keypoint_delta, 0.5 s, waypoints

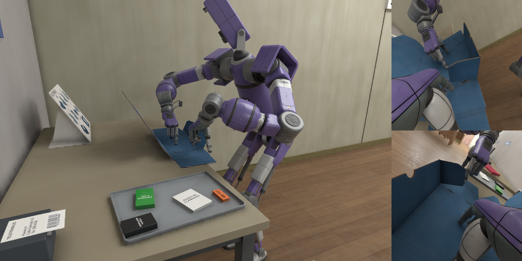R -116 415 1244, -1 100 0, 30 0 -95, 59, tips 14 -3 124, 15 97 125, 6 43 68, -10 42 61. L 17 382 1039, 3 100 -4, 59 -5 -81, 72, tips 15 12 123, 15 -105 124, 6 -44 75, -10 -41 66. Base. Camera 1230, 0 29 96, 100 1 0

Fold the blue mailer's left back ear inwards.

R500507501505499488496500516t501506501i501495501m500500500r500500500 L447515407501504522487496497t500500500i500500500m500500500r500500500 B500500500
